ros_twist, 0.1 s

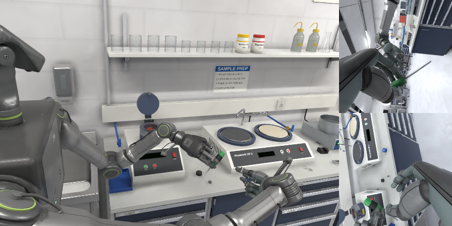R 804 75 314, -37 92 -13, 63 14 -77, 43, tips 18 25 148, 28 87 150, 8 86 149, -12 48 79, -25 47 71. L 732 196 298, 80 -19 -57, -3 93 -35, 17, tips 18 -37 148, 29 -72 149, 7 -73 149, -12 -51 66, -26 -49 61. Camera 263 -644 902, 28 88 -38, 96 -28 5

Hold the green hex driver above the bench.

right_twist: {linear: {x: 0.000, y: -0.003, z: 0.002}, angular: {x: 0.00, y: 0.00, z: 0.00}}
right_gripper: {position: 0.044}
right_thumb: {thumb_x: 0.000, thumb_y: 0.000, thumb_z: 0.000}
right_index: {index_x: 0.000, index_y: 0.000, index_z: 0.000}
right_middle: {middle_x: 0.000, middle_y: 0.000, middle_z: 0.000}
right_ring: {ring_x: 0.000, ring_y: 0.000, ring_z: 0.000}
right_little: {little_x: 0.000, little_y: 0.000, little_z: 0.000}
left_twist: {linear: {x: 0.011, y: -0.117, z: -0.026}, angular: {x: -0.15, y: -0.05, z: -0.13}}
left_gripper: {position: 0.002}
left_thumb: {thumb_x: 0.000, thumb_y: 0.000, thumb_z: 0.000}
left_index: {index_x: 0.000, index_y: 0.000, index_z: 0.000}
left_middle: {middle_x: 0.000, middle_y: 0.000, middle_z: 0.000}
left_ring: {ring_x: 0.000, ring_y: 0.000, ring_z: 0.000}
left_little: {little_x: 0.000, little_y: 0.000, little_z: 0.000}
